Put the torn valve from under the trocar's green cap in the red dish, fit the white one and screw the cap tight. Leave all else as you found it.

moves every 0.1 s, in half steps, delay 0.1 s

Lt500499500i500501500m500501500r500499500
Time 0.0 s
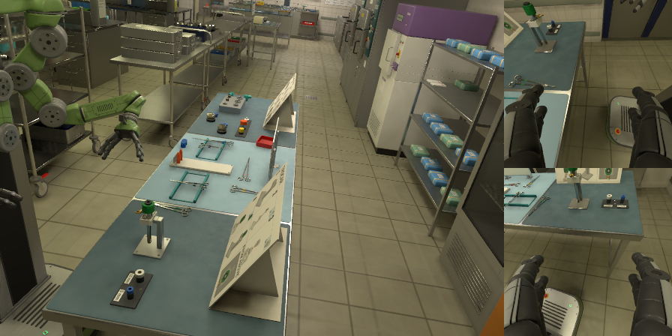C527 R343667463575565510509506401126t518426647i518574647m482574647r482426647e303639532 L390667574500562422400508506126t518574647i518426647m482426647r482574647e319638595

R518496495502498504500t500506500i500494500m500494500r500506500 L508496498503494502500t500494500i500506500m500506500r500494500
R546490487505498510500t500512500i500489500m500489500r500511500 L524488496508484505500t500488500i500512500m500512500r500488500
R577482480510496518500t500511500i500489500m500489500r500511500 L538482493512474508500t500489500i500511500m500511500r500488500
R601478479512494522500t500509499i500490499m500490499r500510499 L546480491513470509500t500491500i500511500m500511500r500489500
R617474484511494524500t500506500i500489500m500489500r500511500 L552478493513464509500t500494500i500511500m500511500r500489500
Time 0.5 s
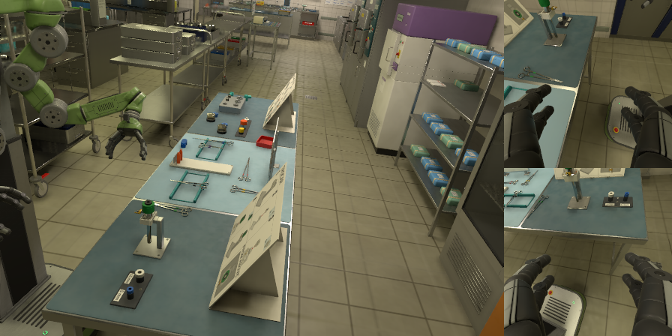C527 R354665460568572516510512401108t518438647i518562647m482562647r482438647e297641525 L396665574507567426400503493108t518562647i518438647m482438647r482561647e320638596

R623472493508496524500t500505500i500489500m500489500r500511500 L559476493515460510500t500495500i500511500m500511500r500489500
R623472508505498525500t500505500i500488500m500488500r500512500e546494401 L564476493513456509500t500495500i500511500m500511500r500489500
R623472519504498524500t500507500i500489500m500489500r500511500e569488411 L566474497513454506500t500493500i500511500m500511500r500489500
R618470530501498524500t500508500i500489500m500489500r500511500e585480426 L565474499511452505500t500492500i500511500m500511500r500489500
R615470540501498524500t500508500i500488500m500488500r500512500 L564472500510452504500t500492500i500512500m500511500r500488500
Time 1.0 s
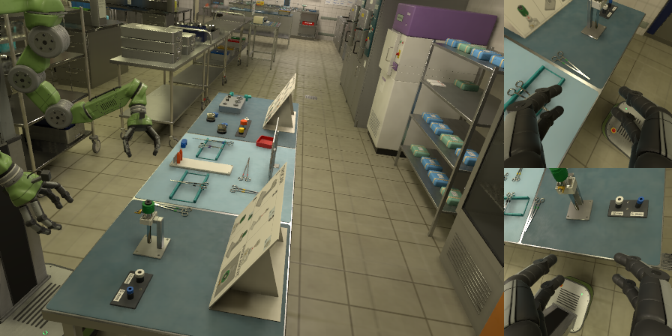C527 R386659462548584523510521403081t518448647i518545647m482545647r482455647e304640497 L413659572526577442410498457081t518552647i518455647m482455647r482545647e325639597

R610472551499498523500t500509500i500489500m500489500r500511500 L564474500508452503500t500491500i500505500m500505500r500495500
R603472561497500524500t500509500i500495500m500495500r500505500 L563474502506450502500t500491500i500505500m500505500r500495500
R597470571495500523500t500509500i500496500m500496500r500504500 L563474502506450499500t500491500i500504500m500504500r500497500
R590470581493500522500i500499500m500499500r500501500 L564474503504452498500t500500499i500502500m500502500e538502493
R583470589492500521500t500508499i500485497m500485497r500515497 L563474505502452497500t500491499i500516497m500516497r500483497
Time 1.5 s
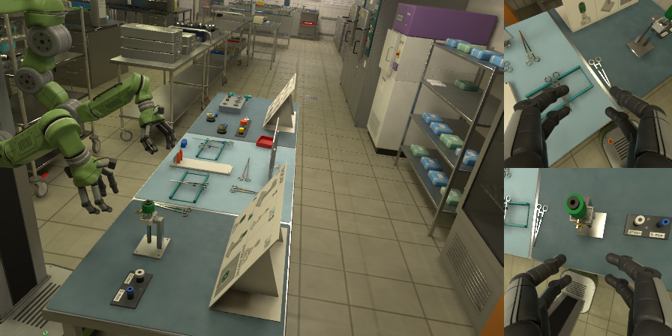C527 R411653475529593522507521402058t518460647i518535647m482535647r482465647e329629489 L429653573544581461434499425060t518539647i518464647m482464647r482536647e333638597

R576472596490500520500t500502500i500499500m500499500r500501500 L562474507502452494500t500497500i500501500m500502500r500499500
R568472602488500519500t500506499i500494499m500494499r500506499 L562476507501452491500t500498500i500500499m500501500r500501500
R557472608486502517500t500501500i500506501m500506501r500494501 L561476508499452490500t500499500i500494501m500494501r500507501
R548472611485502516500 L557478508498456489500t500499500
R541474614484500514500 L551480509496462488500
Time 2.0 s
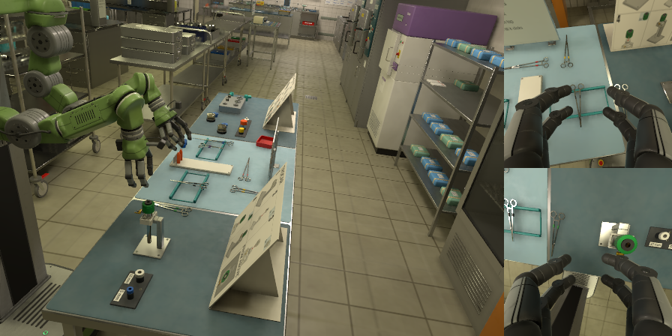C527 R432646503509599511503511401045t518468646i518529646m482529646r482471646e352613498 L449646575561578487476502403051t518535646i518467646m482468647r482533647e344636594

R532476606485500512500 L544482509498466489500i500499500
R521480589487502509500 L540484509498470489500
R510484559491502504500r500499500 L526488504498480492500
R501492524 L510494499
Re497462501
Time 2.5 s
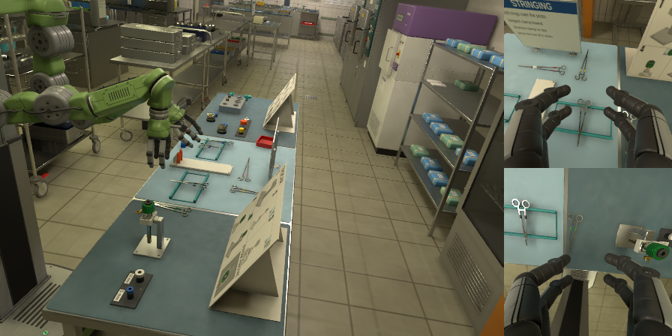C527 R438642525500600499502499400049t518467646i518532647m482532647r482467647e364599512 L460642578569573501501500400052t518534646i518466647m482467647r482534647e351635591

hold
hold
hold
hold
L496500502
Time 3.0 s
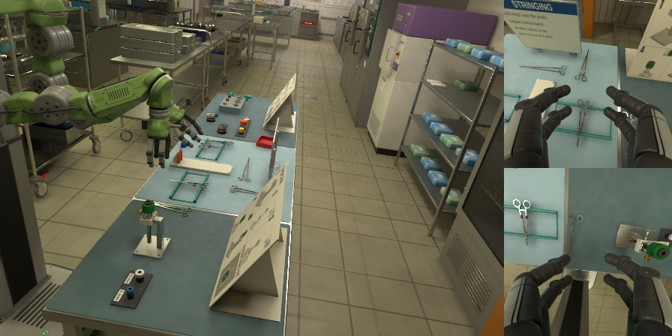C527 R438642525500600500501500400049t518467646i518532647m482532647r482467647e364599512 L460642577569572501501501400052t518534646i518466647m482467647r482534647e351635591

R497498498
hold
hold
hold
B501500498
B505497488
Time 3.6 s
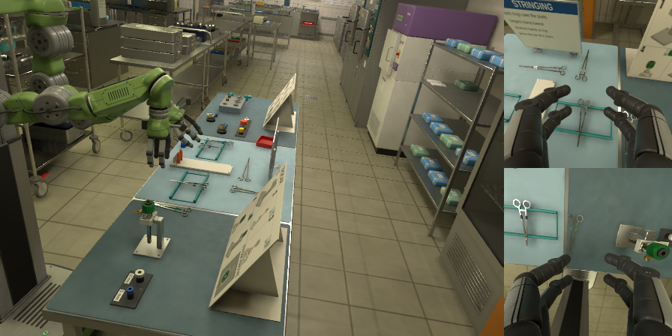C527 R438642525500600500501500400049t518467646i518532647m482532647r482467647e364599512 L460642578569572501501500400052t518534646i518466647m482467647r482534647e351635591

B513493470
R499500494 B521489454
B525487444
B524487444
L499498494 B520489453
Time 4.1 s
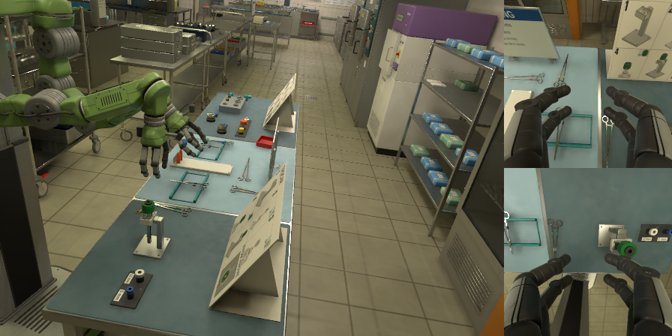C527 R440641502500600500489500401049t518467646i518532647m482532647r482467647e365599498 L467642552569572492489500401052t518534646i518466647m482467647r482534647e361635578

B513494471
hold
hold
hold
hold
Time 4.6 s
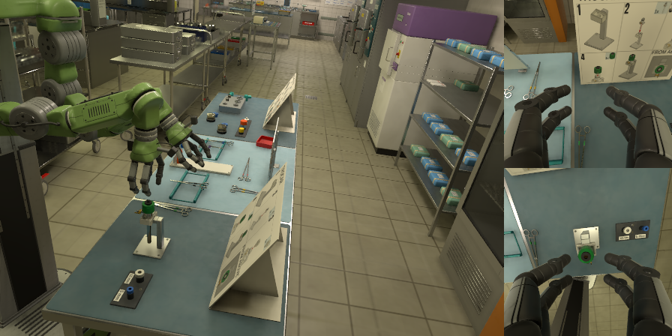C527 R439642483500600500480500402049t518467646i518532647m482532647r482467647e364599487 L471642530568572486480501402052t518534646i518466647m482467647r482534647e367635568

hold
hold
hold
hold
hold
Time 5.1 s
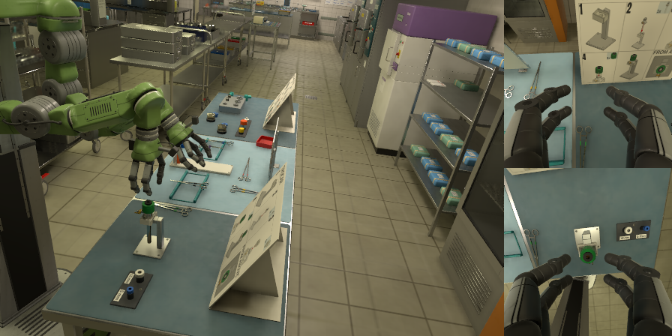C527 R440642483500600500480500402049t518467646i518532647m482532647r482467647e364599487 L472643530567573486479501402052t518534646i518466647m482467647r482534647e368635567

hold
R494516501t500501500i500498500m500498500r500502500
R496540500t500504500i500495500m500495500r500505500e497516501
R495558497e490516501 Le501498498
R496562500t500504500i500495500m500495500r500505500e492522502
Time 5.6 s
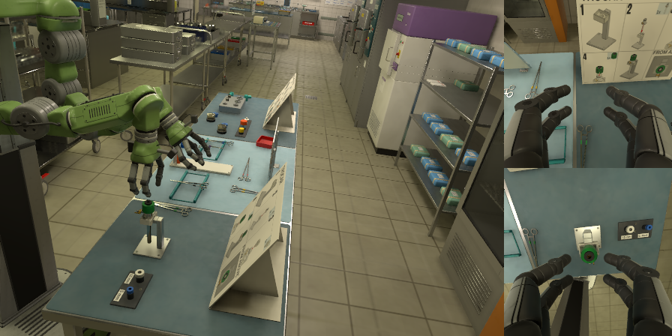C527 R439646485500600500480500402046t518469646i518531647m482531647r482469647e364601488 L471642531567572486480500402052t518534646i518466647m482467647r482534647e368635568

R493554500t500504500i500495500m500495500r500505500
R494540501t500504500i500495500m500495500r500505500
R497524501t500504500i500495500m500495500r500505500
R497518501t500504500i500495500m500495500r500505500
R496510500t500504500i500495500m500495500r500505500
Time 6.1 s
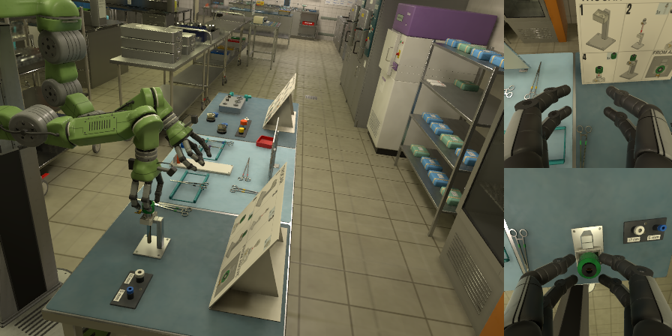C527 R439659484500600500480500402032t518475646i518523647m482523647r482476647e362606488 L472642531568572486480500402052t518534646i518466647m482467647r482534647e368635567

Rt500504500i500501500m500495500r500505500
Rt500504500i500501500m500495500r500505500
R497498501t500504500m500495500r500505500
Rt500504500m500495500r500505500
R497498501500496500500t500504500m500495500r500505500
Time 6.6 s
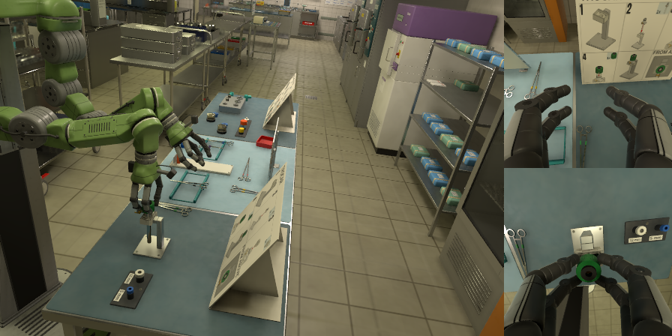C527 R438660484500600500480500402025t518481646i518522647m482516647r482483647e361607488 L472642531567573486480500402052t518534646i518466647m482467647r482534647e368635567

R498498499500484500500t500499500m500495500r500505500
R498498499500468500500m500494500r500505500
R497498498500448500500m500494500r500505500
R497498501500432500500m500493499r500505500
R497498501500412500500m500493499r500505500
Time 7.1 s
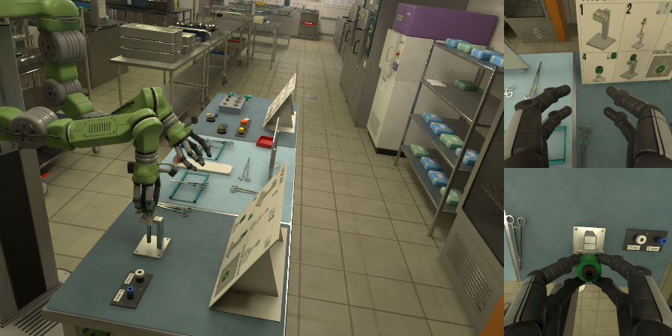C527 R438660484500600500503500400025t519481647i518522647m482511647r482490647e362608488 L472642531568572486480500402052t518534646i518466647m482467647r482534647e368635567

R499498502500396500500t500503499i500495499m500496498r500503498
R499500502500388500500t500507498i500488496m500491495r500509495e506522499 Le503498499
R499498502500386500500t500511496i500481494m500486492r500515492
R497498501500386500500i500482494m500486493r500515492
R496498502500386500500t500510496i500482494m500486493
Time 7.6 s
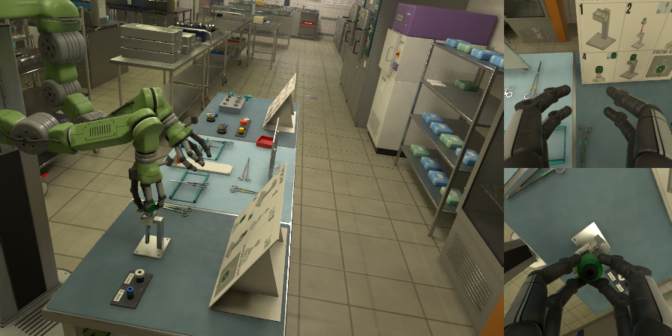C527 R439660484500600499582499442022t519484646i518522646m482505645r482493646e362612488 L472642531567573486480501402052t518534646i518466647m482467647r482534647e368635567

R497498505500386500500r500515493
R497498505500386500500t500509497
R496498507502384501500
R496498507499384502500
R496500507500386500500
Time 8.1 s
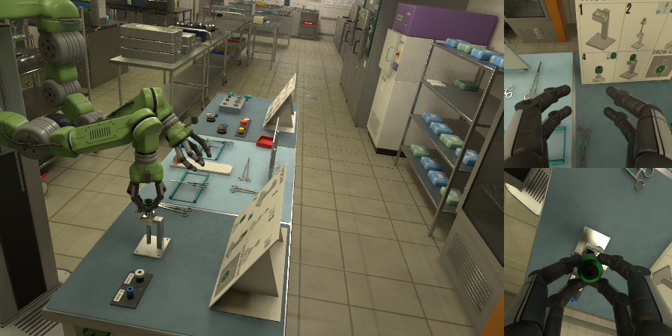C527 R439660483500600500591500542021t519484646i518521646m482504645r482496645e363615487 L472642531567573486480501402052t518534646i518466647m482467647r482534647e368635567

R495500508500386500500
R493500507499386502500
R491500506499386502500
R490500505502386501500
R489500502502386501500
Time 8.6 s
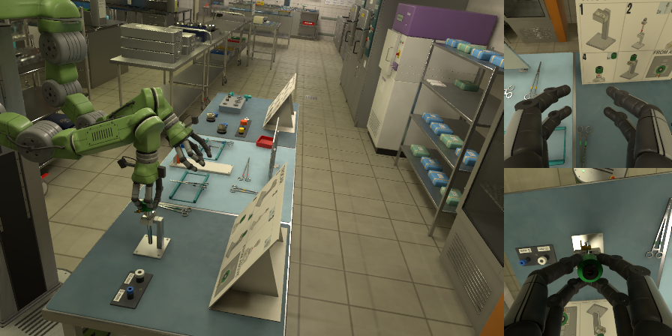C527 R440660484501600499509501600020t519484646i518521646m482503645r482496645e364617488 L472643531567573486480500402052t518534646i518466647m482467647r482534647e368635568

R489500502499386502500
R488500500499386502500
R489500498502386501500
R490500496502386501500
R490500496500386500500
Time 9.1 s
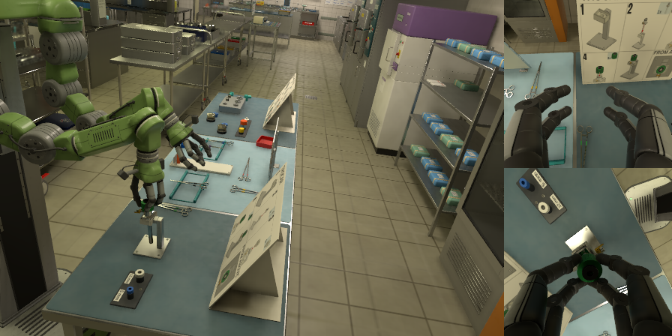C527 R439659485500600499425501566020t519484646i518520646m482503645r482495646e365619488 L472643531567573486480500402052t518534646i518466647m482467647r482534647e368635568

R492500497500386500500
R494500498500386500500
R494500498499388502500
R496498500499402502500
R496498500502422501500i501485495
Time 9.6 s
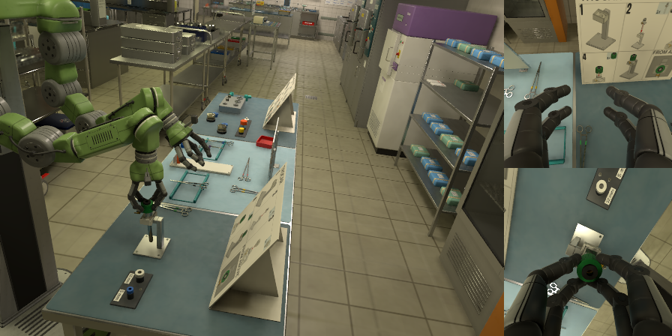C527 R439660484501600499409500459020t519484646i518520646m482503645r482495646e365621488 L472642531567572486480500402052t518534646i518466647m482467647r482534647e368635567

R496498500502456501500
R496498500500484500500
Rt499509497i501487496m500491496r500512495
Rt499507498i501490497m500493497r500509496
Ri501489497
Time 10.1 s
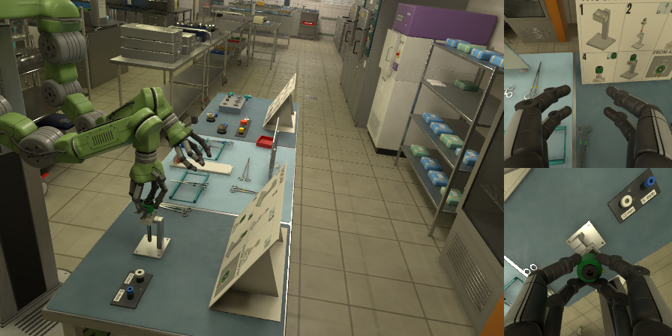C527 R439660484500600499430500429020t519484646i518520646m482503645r482495646e365622488 L472642531567572486480500402052t518534646i518466647m482467647r482534647e368635567

Rt499507497i501489496
R496496500i501489496
R494496498i501489496
Ri501489497
Rt500508497i501487496m500491495r500510495
Ri501488496
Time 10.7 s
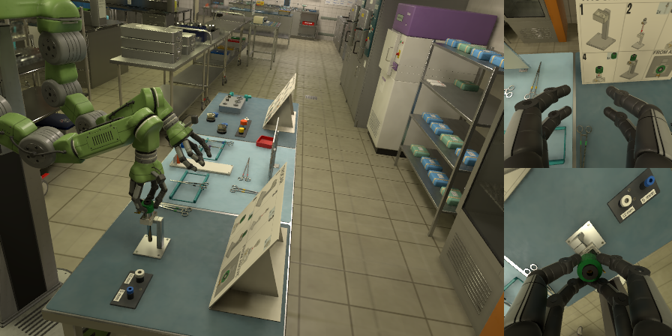C527 R438660484500600500430500429021t519484646i518520646m482503645r482495646e365622488 L472642531567573486480500402052t518534646i518466647m482467647r482534647e368635567

Rt499507498i501489497m500493496r500509496
Rt499504499i501494498m500496498r500505498
Rt499500500i500499500m500500501r500501500
Rt500499500i500501500m500501500r500499500
R496498500500502500500t500498500i500501500m500502500r500498500
Rt500498500i500502500m500503500r500497500
Rt500498500i500502500m500504500r500497500
R497498498500520500500t500493500i500506500m500513501r500490500
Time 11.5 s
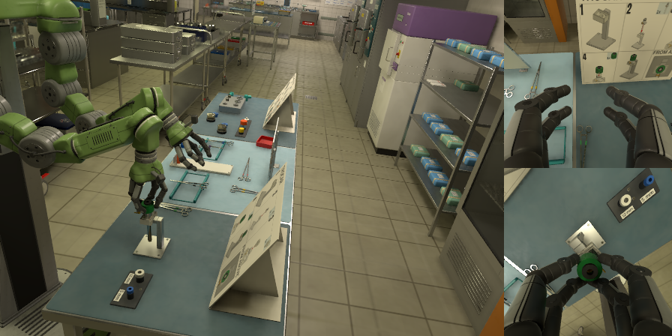C527 R438659484500600500429500430026t519481646i518523647m482505645r482493646e365622488 L472642531567572486480500402052t518534646i518466647m482467647r482534647e368635568

R497498498500556500500m500520501r500486501
R496498500501586498500t500497500i500502500m500521501
R497498501501602498500t500501500i500498499m500510500
R497498501500610500500t500503500i500496500m500501500r500497500
R497498501500614500500i500495500m500497500
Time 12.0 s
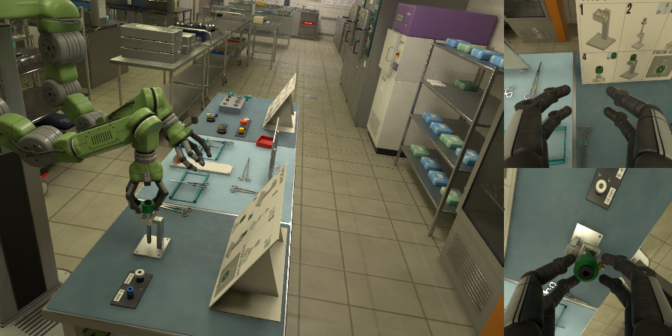C527 R438659484500600500403500477036t519475646i518527647m482526646r482479647e364621488 L472642531567573486480500402052t518534646i518466647m482467647r482534647e368635567

R496498500500614500500
R496498500501614498500
R496498500500614500500
R497498501500614500500e501490498
R497498501500614500500
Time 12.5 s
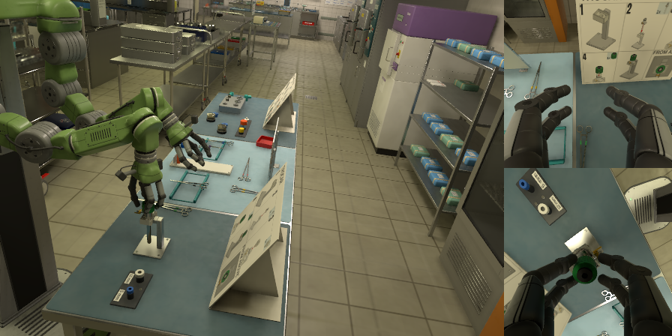C527 R438660484500600500432500573029t519477646i518523647m482523646r482478647e363618488 L472642531567572486480500402052t518534646i518466647m482467647r482534647e368635567

R498498499501612498500
R497498498501612498500
R496498500500614500500
R496498500500614500500e501488498
R497498501500614500500
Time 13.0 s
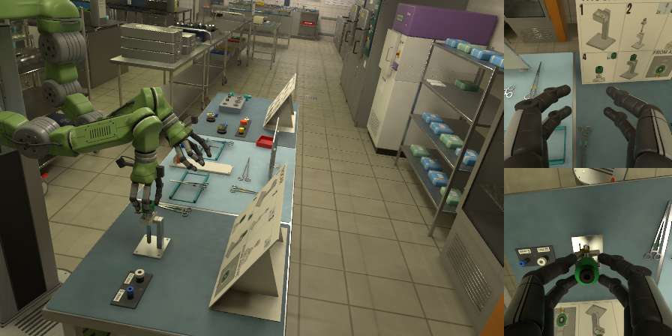C527 R438659484500600500529500596029t519477646i518522647m482523646r482477647e363614488 L472642531567572486480500402052t518534646i518466647m482467647r482534647e368635567

R498498499501614498500
R497498501501614498500
R496498500500614500500
R496498500500612500500e501486498
R497498501501612498500
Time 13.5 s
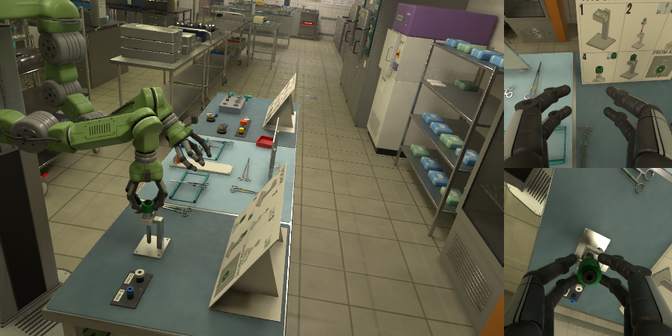C527 R438659484500600500597500523029t519477646i518522647m482523646r482477647e362610488 L472642531567572486480500402052t518534646i518466647m482467647r482534647e368635567

R497498501501612498500
R497498498500614500500
R497498498500614500500
R497498501501614498500e500486500
R497498501501614498500
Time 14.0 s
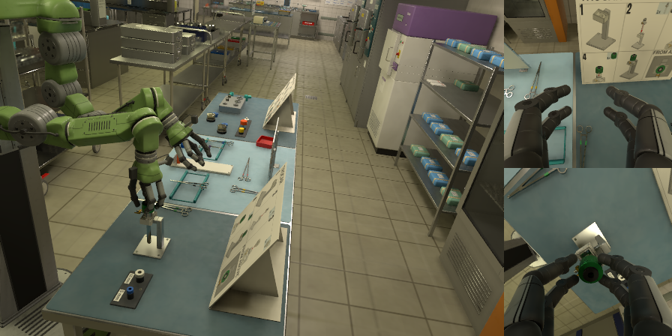C527 R438659484500600500569500428029t519477646i518522647m482523646r482477647e361605488 L472642531567572486480500402052t518534646i518466647m482467647r482534647e368635567

R496500500500608500500
R497498501500602500500e502486501
R497498501500576500500
R496498500500536500500
hold
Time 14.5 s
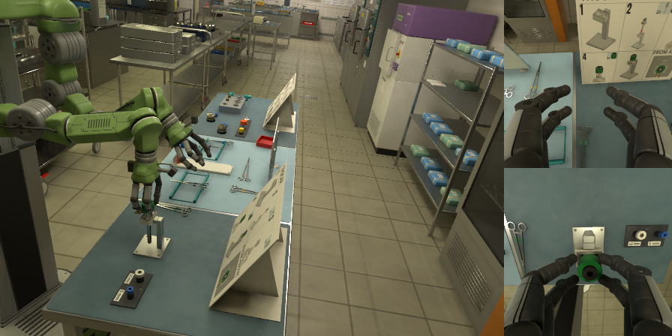C527 R438659484500600500489500401029t519477646i518523647m482523646r482477647e361602488 L472642531567573486480500402052t518534646i518466647m482467647r482534647e368635567

hold
hold
R499498497t500504500i500494500m500496500r500505500
R500498496
Rt500504500i500494500m500496500r500505500
